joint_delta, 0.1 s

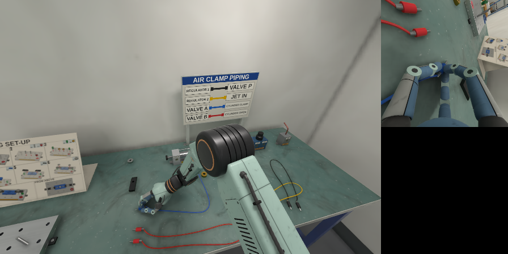R joints -12 43 103 -99 -56 91, 443 320 876, -6 84 -54, 84 33 42, 6, tips 0 -14 146, 5 3 143, -10 8 146. Torso joints 260. Base. Head -13 33. Camera 60 190 1528, 81 -19 -55, -23 -97 0

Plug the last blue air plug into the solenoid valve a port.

R499483506493498513494t500507497i500500500m503492497 B500500500
